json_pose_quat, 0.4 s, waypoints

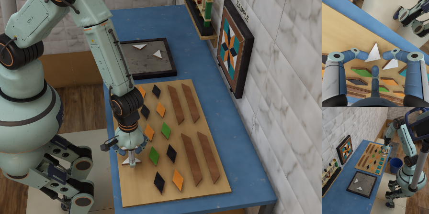R 291 -293 28, 1 1 -100, 0 100 1, 36, tips 0 -26 132, 23 13 132, -23 13 132. Base. Camera 249 -1085 1003, 13 71 -69, 99 -17 1
{"arm": {"position": [0.291, -0.293, 0.028], "rotation": [0.003, 0.000, 1.000, 0.004], "gripper": 0.036, "thumb": [0.000, -0.026, 0.132], "index": [0.023, 0.013, 0.132], "middle": [-0.023, 0.013, 0.132]}, "base": [0.000, 0.000, 0.000]}

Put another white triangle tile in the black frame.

{"arm": {"position": [0.292, -0.296, 0.011], "rotation": [0.003, -0.001, 1.000, 0.000], "gripper": 0.037, "index": [0.023, 0.013, 0.133], "middle": [-0.023, 0.012, 0.132]}}
